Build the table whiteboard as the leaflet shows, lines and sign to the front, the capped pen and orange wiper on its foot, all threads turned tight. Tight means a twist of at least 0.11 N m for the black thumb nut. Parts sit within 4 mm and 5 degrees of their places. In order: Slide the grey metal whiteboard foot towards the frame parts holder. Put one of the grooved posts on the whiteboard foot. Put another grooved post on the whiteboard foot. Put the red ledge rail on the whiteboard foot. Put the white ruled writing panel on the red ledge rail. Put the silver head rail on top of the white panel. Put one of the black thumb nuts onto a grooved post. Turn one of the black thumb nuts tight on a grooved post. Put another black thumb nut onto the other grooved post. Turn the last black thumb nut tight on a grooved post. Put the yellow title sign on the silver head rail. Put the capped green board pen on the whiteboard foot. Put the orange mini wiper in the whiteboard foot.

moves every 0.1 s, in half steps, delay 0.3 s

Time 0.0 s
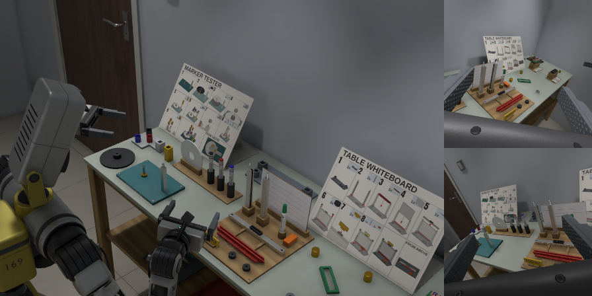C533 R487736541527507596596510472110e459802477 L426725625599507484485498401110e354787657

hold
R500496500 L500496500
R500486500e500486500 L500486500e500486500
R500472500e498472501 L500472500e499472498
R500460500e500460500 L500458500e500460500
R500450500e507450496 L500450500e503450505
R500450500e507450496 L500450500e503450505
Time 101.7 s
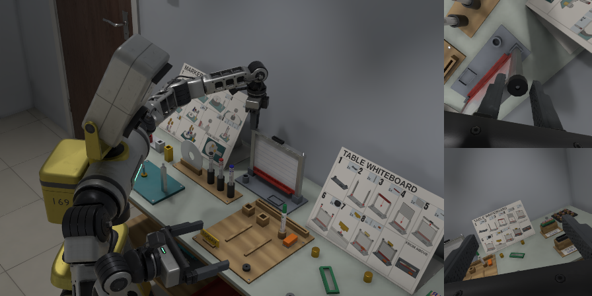C533 R500702473588507547546509412110e435769448 L534769701500600500530500596033e466725679

hold
hold
L500500500500506500500
L500500500500544500494
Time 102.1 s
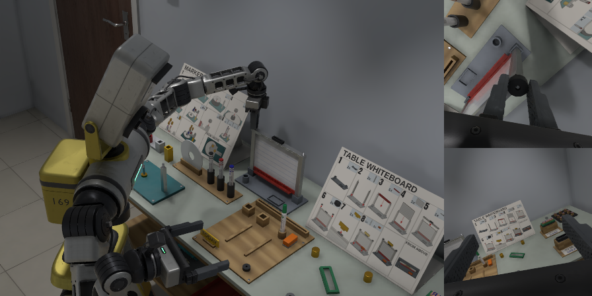C533 R500702473588507547546509412110e435769448 L534769701500600500530500595025e466725679

L500500500500586500500
L500500500500604500500
L500500500500608500500
L499500498500608500500
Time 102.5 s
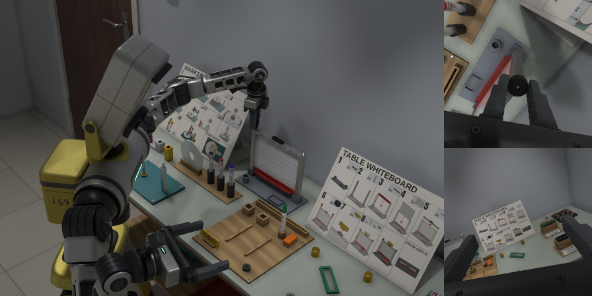C533 R500702473588507547546509412110e435769448 L534769701500600500559499581025e466724679

L499500498500608500500
L500500500500608500500
L500500500499608503500
L500500500499608503500
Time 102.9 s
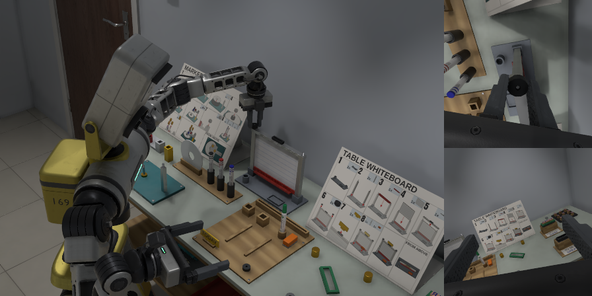C533 R500702473588507547546509412110e435769448 L534769701501600500599499514025e465724680

L497500499500608500500
L497500499500608500500
L498500501500608500500
L500500500501608502500
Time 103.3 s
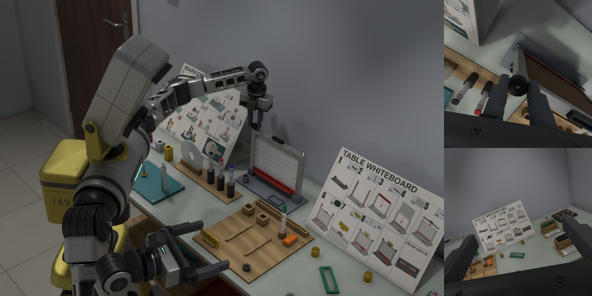C533 R500702473588507547546510412110e435769448 L534769701501600499579499438025e465724680

L500500500501608502500
L500500500500608500500
L498500501500608500500
L498500501500608500500
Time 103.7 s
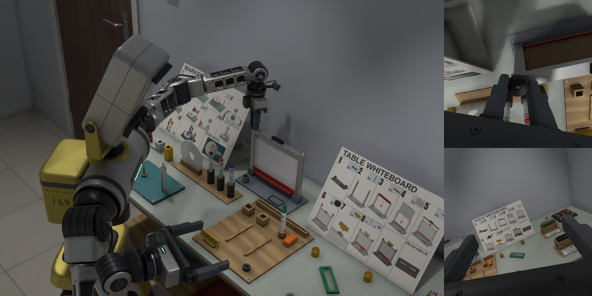C533 R500702473588507547546509412110e435769448 L534769701500600500510500400025e466724679

L500500500500608500500
L500500500500608500500
L500500500500608500500
L500500500500608500500
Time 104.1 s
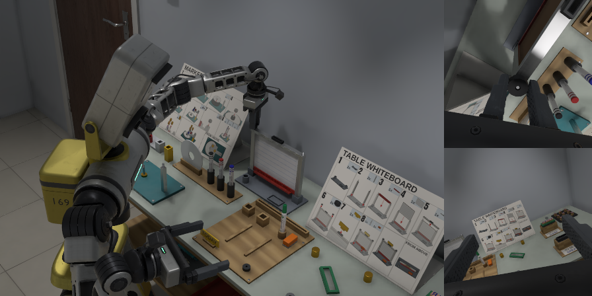C533 R500702473588507547546509412110e435769448 L534769701500600500435500424025e466723680

L500500500500608500500
L500500500500610500500
L498500501501602502500
L500500500500564500500
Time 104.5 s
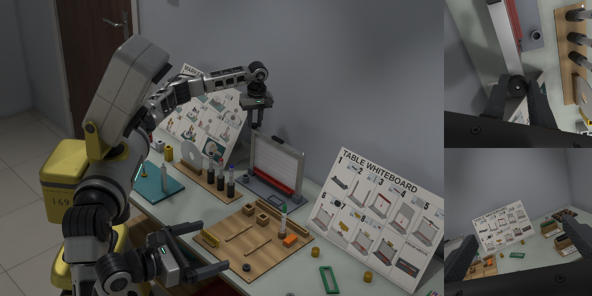C533 R500702473588507547546510412110e435769448 L534769701500600500400500494025e465723680

L499500498500524500500
hold
hold
L500500500501522502500
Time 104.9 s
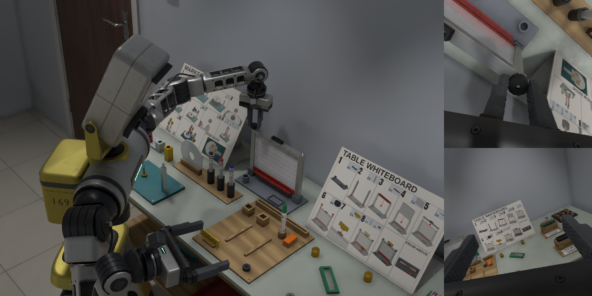C533 R500702473588507547546509412110e435769448 L534769701500600500409500540025e465723680

L500500500501540502500
L498500501498532501500
hold
hold
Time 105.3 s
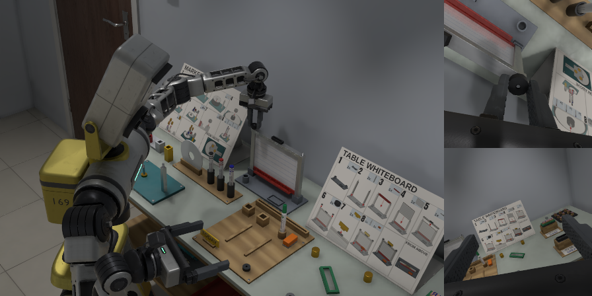C533 R500702473588507547546509412110e435769448 L534769701500600501415499553025e465723680

hold
L500500500500526500500
L500500500500544500500
L500500500500534500500
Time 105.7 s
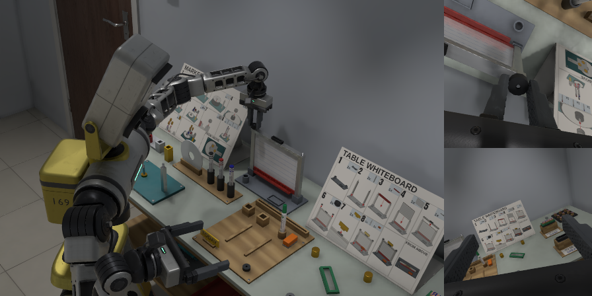C533 R500702473588507547546509412110e435769448 L534769701500600500418500558025e465723680

hold
hold
L500500500501502502511
hold
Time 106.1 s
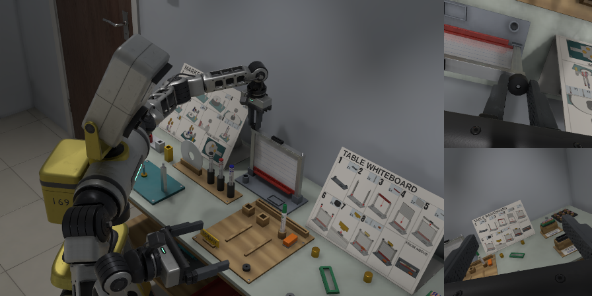C533 R500702473588507547546509412110e435769448 L534769701500600500432500573025e465723680

L499500498500500500500
hold
L500496500
L501480502
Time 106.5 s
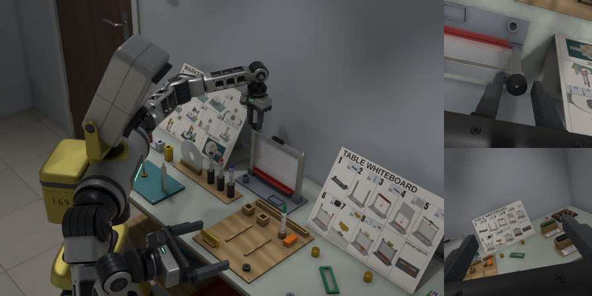C533 R500702473588507547546509412110e435769448 L534769701499600500433499574036e466723680

L500464500500496500500
L499468491500486500500
L500482481500472500500
L501494460500448500500
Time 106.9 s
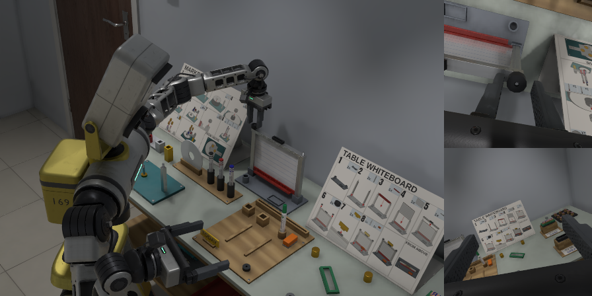C533 R500702473588507547546509412110e435769448 L534765701500600500432500573036e466722680

L499502434500428500500
L499512416500416500500
L498520407500410500500
L498526402500408500500
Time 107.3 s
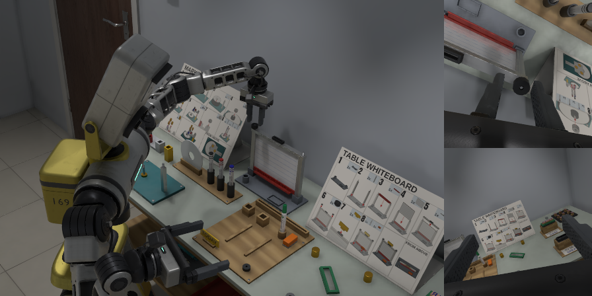C533 R500702473588507547546509412110e435769448 L534763692500600500410499544036e464721680

L497530401500404500500
L495534397497402499500
L496538396497402499500
L495540397500402500500
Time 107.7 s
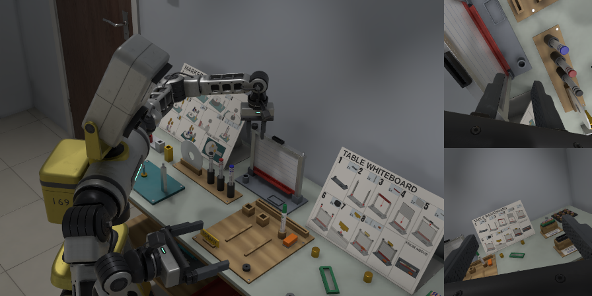C533 R500702473588507547546509412110e435769448 L533768671499600501402500478036e463722681

L495542397500400500500
L492544397499400498500
L493544398499402498500
L493544398498402501500
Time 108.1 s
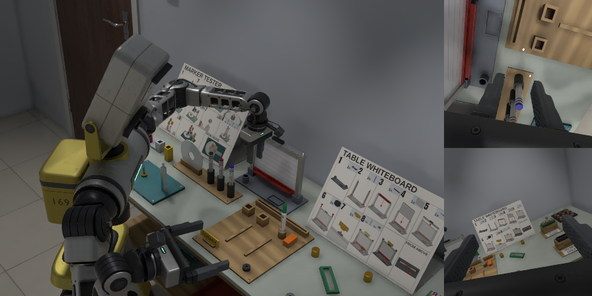C533 R500702473588507547546509412110e435769448 L532777649499600500442500419036e467728678

L491548399498402501500
L491548399500402500500
L490548400500400500500
L490548400500400500500
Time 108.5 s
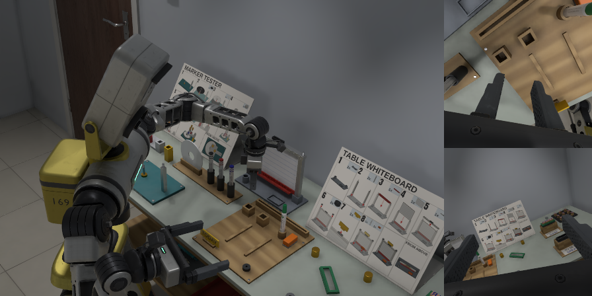C533 R500702473588507547546509412110e435769448 L530785629500600500501500400036e472735674

L491550402500400500500e527572434
L490548400500406500500
L490546400500416500500
L491544399499444498500
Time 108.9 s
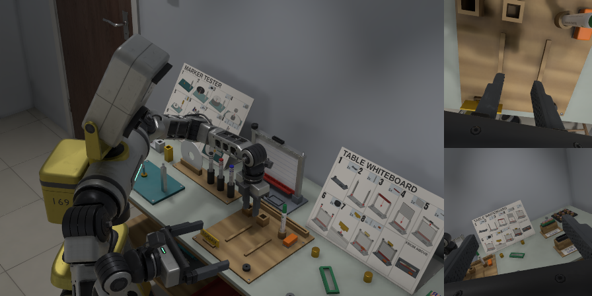C533 R500702473588507547546509412110e435769448 L528797605500600500574500433036e482753659

L490540398500476500500
L492528408e527520434
L497516427e529500451
L499506456e518496472
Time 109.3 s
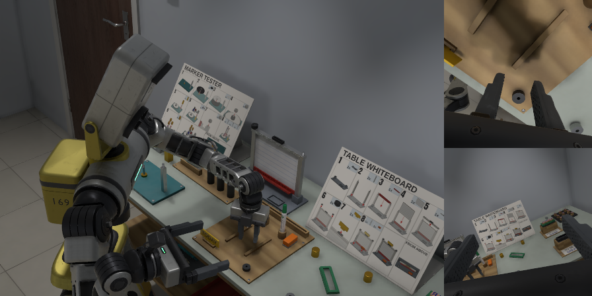C533 R500702473588507547546509412110e435769448 L525807583500600500595500470036e486765642

L498502482
hold
hold
L501500502
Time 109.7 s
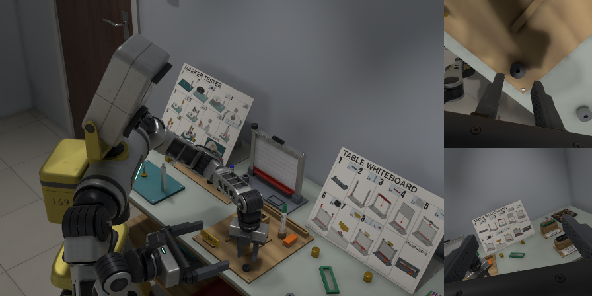C533 R500702473588507547546509412110e435769448 L525809572500600500595500470036e490765635

hold
hold
L501500502
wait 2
L501520502
L500538504
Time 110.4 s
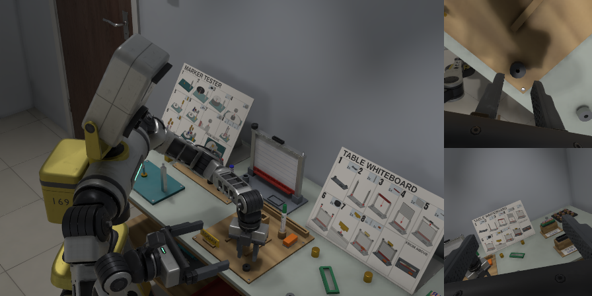C533 R500702473588507547546510412110e435769448 L525809573500600500595500470036e490765635

L500546504
L501542502
L500536500
L500528500
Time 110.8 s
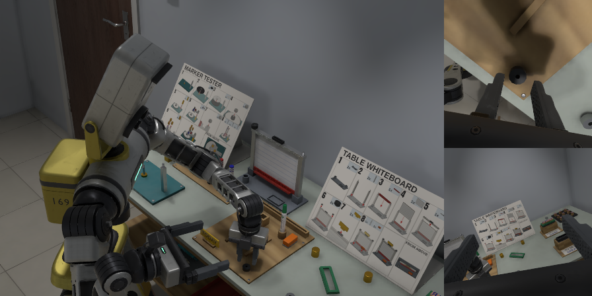C533 R500702473588507547546509412110e435769448 L525815573500600500595500470036e488766635

L500514500
hold
L500500500
hold
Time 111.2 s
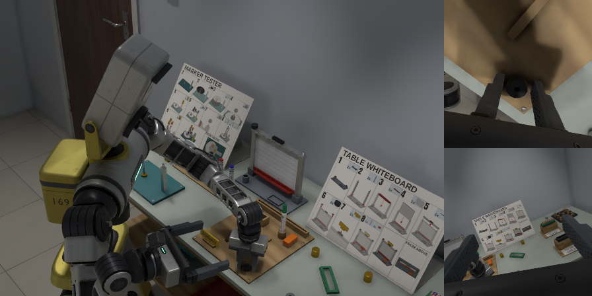C533 R500702473588507547546509412110e435769448 L525821573500600500595500470036e487768635

hold
hold
L499500498
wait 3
L500500500499500498486
hold
L500500500
hold
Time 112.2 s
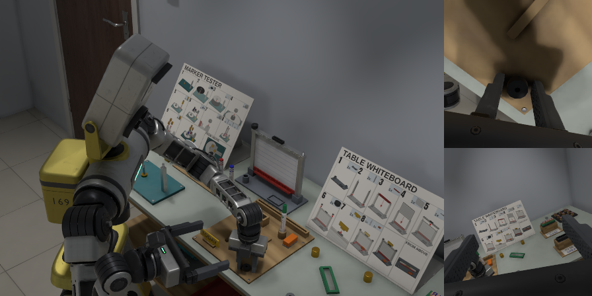C533 R500702473588507547546509412110e435769448 L525821573500600500595500470036e487768635

L500488500501498502495
L501466502501494502500
L513442509500486500500
L528428522500478500500
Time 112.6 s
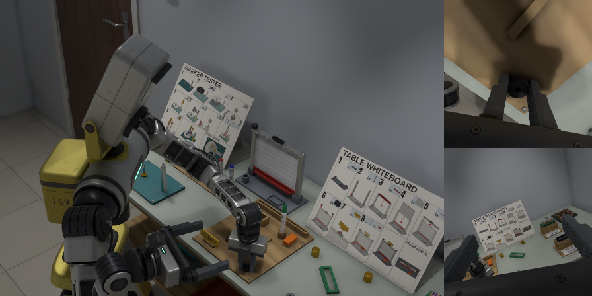C533 R500702473588507547546509412110e435769448 L525821573501600500595499470025e487768635

L546424535500470500500
L559428546500468500500
L566434553500468500500
L568440556500468500500
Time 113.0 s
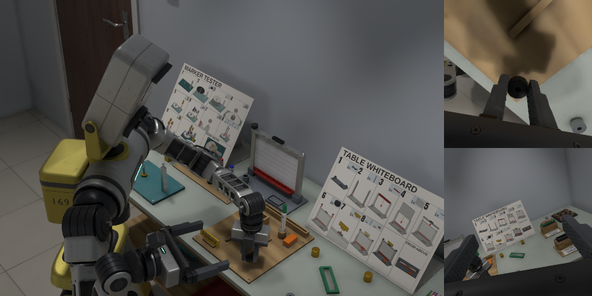C533 R500702473588507547546509412110e435769448 L529808576500600500598500482025e490764637

L570446560502468499500
L571450564502468499500e527454514
L570452567500470500500e527448516
L570454570500470500500e524452511
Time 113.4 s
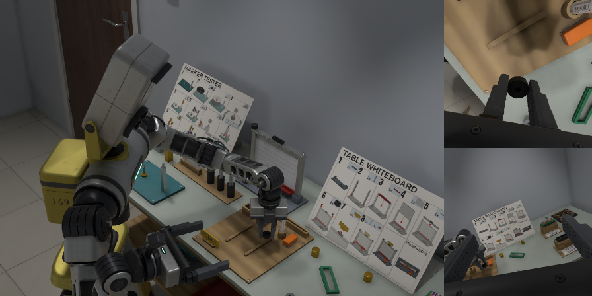C533 R500702473588507547546509412110e435769448 L543794588500600500600500506025e496756639

L566456572500468500500
L563458574502468499500
L560458578502470499500
L558458582502468499500
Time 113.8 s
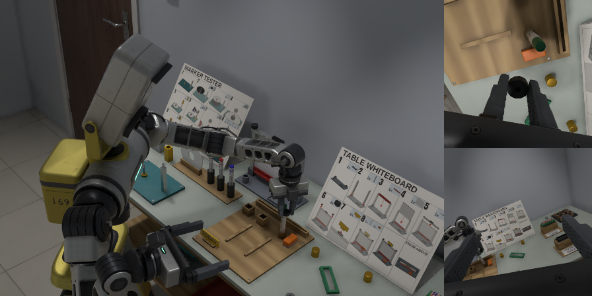C533 R500702473588507547546509412110e435769448 L559784602500600500596500530025e501746641

L551458586501468497500
L543458588501468497500
L532458593502468499500
L522460595500468500500
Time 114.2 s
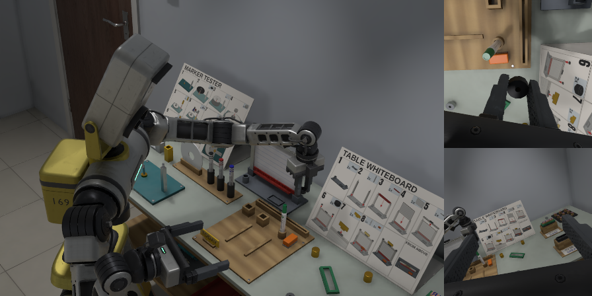C533 R500702473588507547546509412110e435769448 L572775620500600500586500552025e505736641

L507460597500468500500
L490460598502466499500
L481464587502470499500
L479472568500476500500
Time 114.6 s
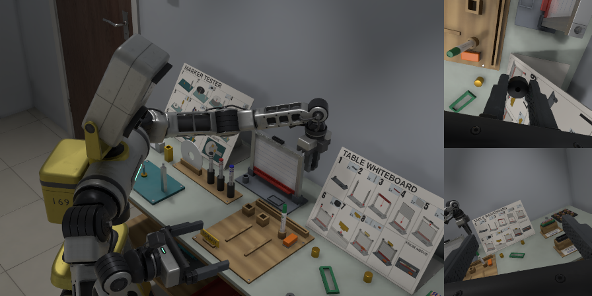C533 R500702473588507547546509412110e435769448 L578766640500600500571500571025e507726642

L483480541501486502500
L490492518501494502500
hold
hold
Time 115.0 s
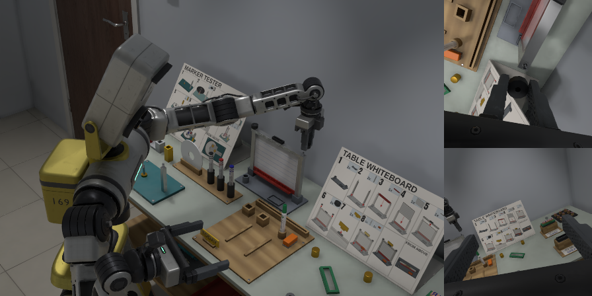C533 R500702473588507547546509412110e435769448 L574759657500600500555500584025e504722648

hold
L501520497
L502536496
L501536497499500498500
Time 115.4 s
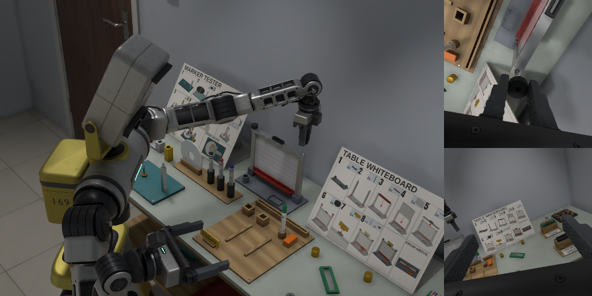C533 R500702473588507547546509412110e435769448 L573758658500600501554500584025e504722648

L499524498
L500512500
L500508500
L500506500
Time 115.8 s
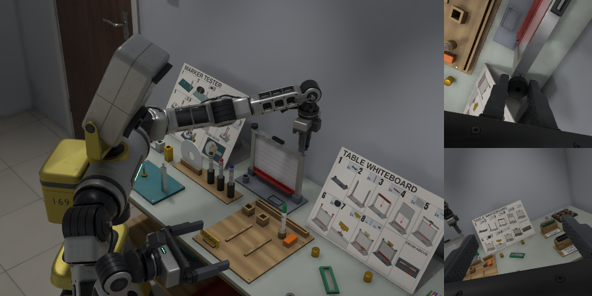C533 R500702473588507547546509412110e435769448 L573765657501600500554499584025e503726649

L500506500
L500504500
L500506500
L500510500
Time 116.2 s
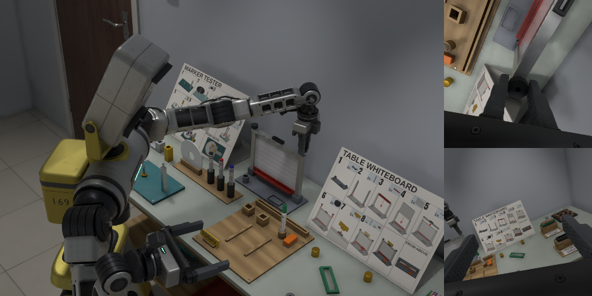C533 R500702473588507547546509412110e435769448 L573766657501600500554499584025e503726649

L500514500
hold
hold
hold
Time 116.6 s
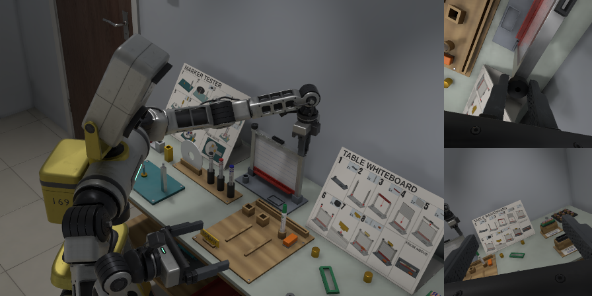C533 R500702473588507547546509412110e435769448 L573768657501600500554500584025e503727649

L500502500500544500500
L500502500500590500500
L500502500500606500500
L500502500500608500500
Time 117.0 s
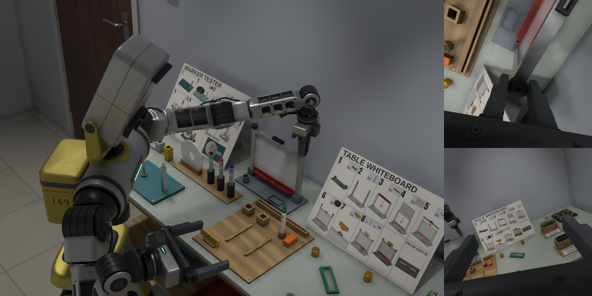C533 R500702473588507547546509412110e435769448 L574769657501600500564499577025e503727649

L500502500500608500500
L500500500500608500500
L500500500500608500500
L500500500500608500500
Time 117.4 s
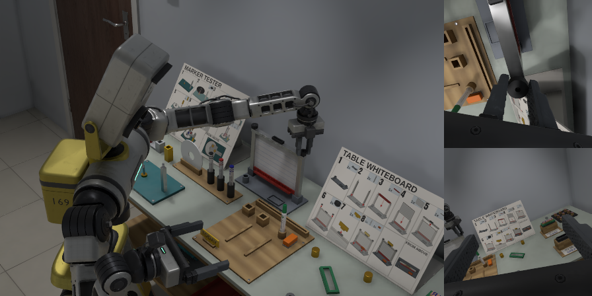C533 R500702473588507547546509412110e435769448 L573769657501600500598499517025e502726650

L500500500500608500500
L500500500500608500500
L500500500500608500500
L500500500498608501500
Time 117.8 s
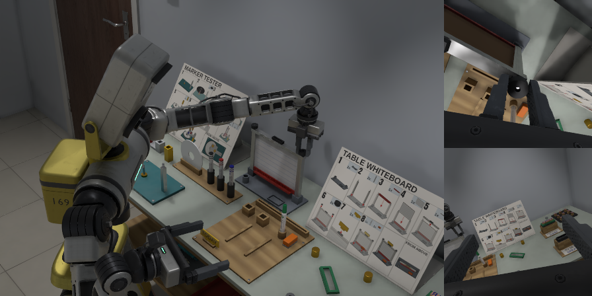C533 R500702473588507547546510412110e435769448 L573769657501600500575499433025e502725651

L500500500498608501500
L500500500500608500500
L500500500500608500500
L500500500498608501500e500502496
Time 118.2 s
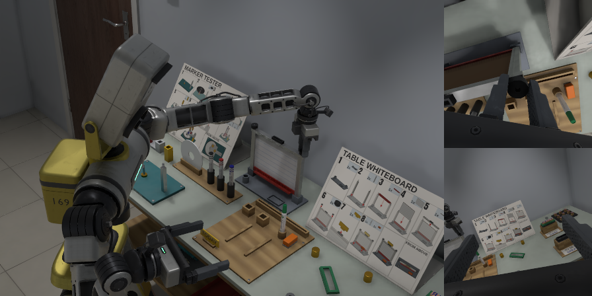C533 R500702473588507547546509412110e435769448 L574769657500600500504500400025e502723651

L500500500498608501500
L499500498500608500500
L499500498500608500500
L500500500498608501500
